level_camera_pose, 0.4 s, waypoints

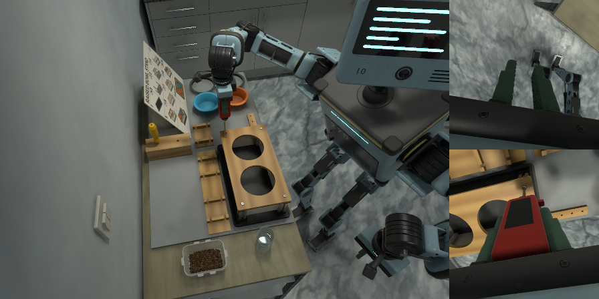R -16 745 738, 2 100 -2, -18 2 98, 42. L 371 806 205, 0 100 0, -52 0 85, 22. Base. Camera 1858, -1 81 59, 100 2 0
R496686434502600498482502598042 L593702301500600500448500585022 B500500500

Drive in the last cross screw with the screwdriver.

R496687435501600500482501598032
